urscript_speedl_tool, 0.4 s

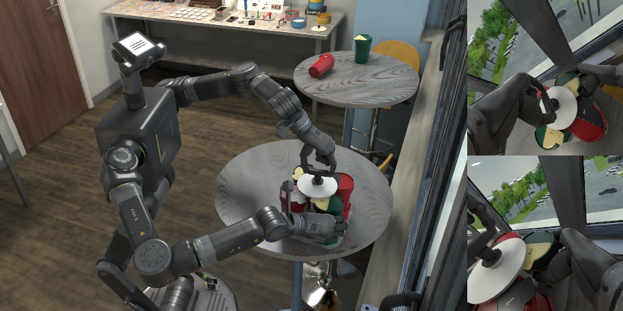R 216 883 907, 36 53 77, 91 0 -42, 64, tips 15 8 124, 21 87 125, 5 87 126, -12 86 121, -28 83 109. L 194 773 976, 0 100 0, -94 0 35, 33, tips 17 -14 124, 15 -81 125, 6 -44 63, -10 -41 57, -22 -41 52. Base. Camera 2014, -3 59 81, 100 6 0

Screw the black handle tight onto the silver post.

speedl(in_tool([0.001, 0.000, 0.001, 0.00, 0.00, 0.00]), a=5) # right
rq_move(124) # right
set_thumb([0.000, 0.000, 0.000]) # right
set_index([0.000, 0.000, 0.000]) # right
set_middle([0.000, 0.000, 0.000]) # right
set_ring([0.000, 0.000, 0.000]) # right
set_little([0.000, 0.000, 0.000]) # right
speedl(in_tool([0.000, 0.000, 0.000, 0.00, 0.00, 0.72]), a=5) # left
rq_move(206) # left
set_thumb([0.000, 0.000, 0.000]) # left
set_index([0.000, 0.000, 0.000]) # left
set_middle([0.000, -0.002, 0.000]) # left
set_ring([0.001, -0.004, -0.004]) # left
set_little([0.000, 0.000, 0.000]) # left
set_base([0.000, 0.000, 0.000])
